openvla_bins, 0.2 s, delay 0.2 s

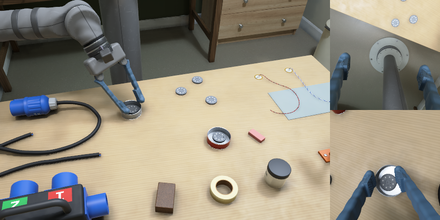R -92 -19 822, 47 81 36, -75 58 -32, 36. L 103 -355 811, 0 72 69, -90 30 -31, 124. Camera 589, 0 -72 -69

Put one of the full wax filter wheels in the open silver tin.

126 115 113 132 126 134 74 128 128 128 128 128 128 255
